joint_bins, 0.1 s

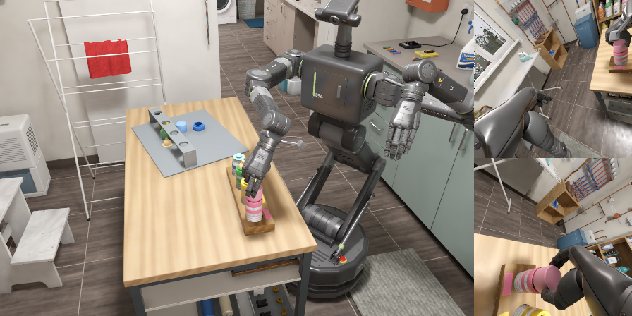R joints 98 -9 -96 48 -115 66 -141, 638 96 157, 7 -22 -97, 94 35 -1, 44, tips 16 17 124, 23 76 125, 6 75 125, -10 43 56, -22 42 51. L joints 97 88 -54 126 84 -99 48, 350 396 317, 0 0 -100, -97 -25 0, 96, tips 15 12 123, 21 -106 124, 4 -106 125, -13 -107 122, -28 -104 102. Torso joints 277. Base. Camera 1399 759 950, -60 -58 -55, -69 72 -2

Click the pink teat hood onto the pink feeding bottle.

128 128 128 128 128 128 128 77 127 128 127 128 128 128 128 128 128 128 128 128 128 128 128 128 128 128 128 128 128 128 255 128 128 128 128 128 128 128 128 128 128 128 128 128 128 128 128 128 128 128
